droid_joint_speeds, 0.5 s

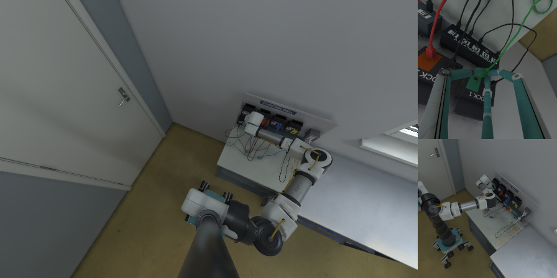R joints 94 25 -114 98 59 -54 -9, 716 -3 976, 48 14 -87, -14 99 8, 3, tips 0 -15 196, 2 3 200, -4 3 201. Torso joints 439. Base. Camera 38 20 1941, 38 18 -91, 41 -91 0

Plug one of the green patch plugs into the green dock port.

[0.00, 0.01, 0.00, 0.01, -0.01, -0.01, 0.01, 0.65, 0.000, -0.013, 0.009, 0.013, 0.008, 0.017, -0.013, 0.008, 0.017, 0.000, 0.000, 0.000, 0.000]
